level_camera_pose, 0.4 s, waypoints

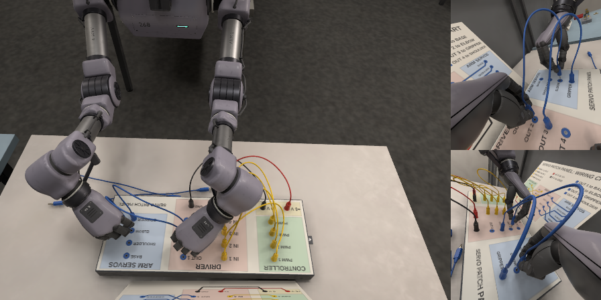R -222 743 329, 23 96 17, 70 -4 -71, 3, tips 14 37 124, 21 57 127, 5 52 125, -11 47 122, -28 48 110. L -71 745 296, -24 96 14, 71 7 70, 1, tips 15 -39 124, 22 -59 125, 5 -52 125, -11 -50 122, -29 -52 110. Base. Camera 839, 3 79 61, 100 -4 0
R445686332523596517570496429003t500500500i500500500m500500500r500500500l500500500 L482686324476596514571507570001t500500500i500500500m500500500r500500500l500500500 B500500500

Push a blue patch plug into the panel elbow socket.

R445687333526596511570489430000t503517494i499485495m500497498r500501500 L483688324475596513571509570000t504480492i498521491m500498501
